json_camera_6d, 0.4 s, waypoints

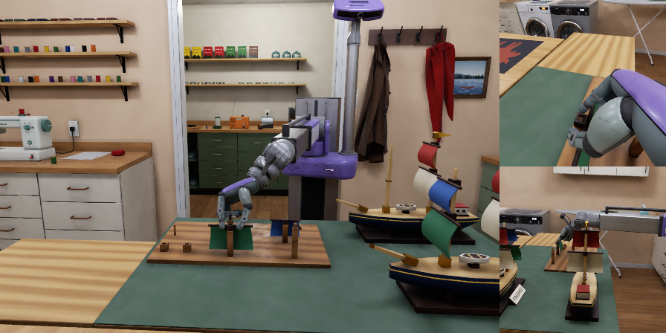R -46 143 845, -4 89 -46, -100 -1 6, 10, tips 15 27 122, 15 69 123, 6 36 87, -9 31 78, -19 32 70. Base. Camera 406, 0 -98 -20
{"arm": {"position": [-0.046, 0.143, 0.845], "rotation": [-0.049, -0.457, -0.888, -0.998, -0.011, 0.061], "gripper": 0.010, "thumb": [0.015, 0.027, 0.122], "index": [0.015, 0.069, 0.123], "middle": [0.006, 0.036, 0.087], "ring": [-0.009, 0.031, 0.078], "little": [-0.019, 0.032, 0.070]}, "base": [0.000, 0.000, 0.000]}

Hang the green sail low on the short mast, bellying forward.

{"arm": {"position": [-0.046, 0.143, 0.845], "rotation": [-0.049, -0.457, -0.888, -0.998, -0.011, 0.061], "gripper": 0.000, "thumb": [0.015, 0.037, 0.122], "index": [0.016, 0.066, 0.123], "middle": [0.006, 0.035, 0.087], "ring": [-0.009, 0.031, 0.078], "little": [-0.018, 0.033, 0.071]}, "base": [0.000, 0.000, 0.000]}
